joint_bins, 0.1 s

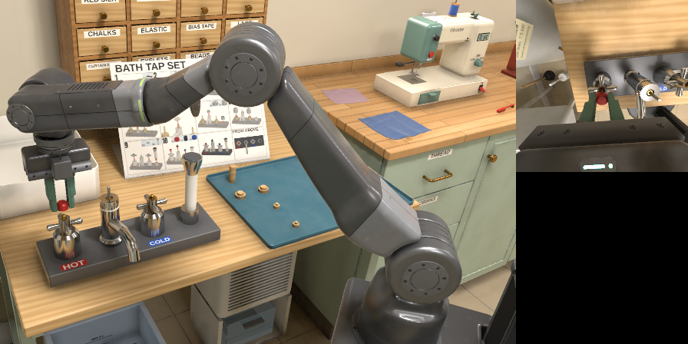R joints -10 54 48 0 78 52, 722 56 155, 0 0 -100, -66 -75 0, 21. Torso joints 426. Camera 158 769 760, 22 -83 -51, -95 -30 9

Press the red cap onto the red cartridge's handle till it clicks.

128 129 130 128 125 128 0 128
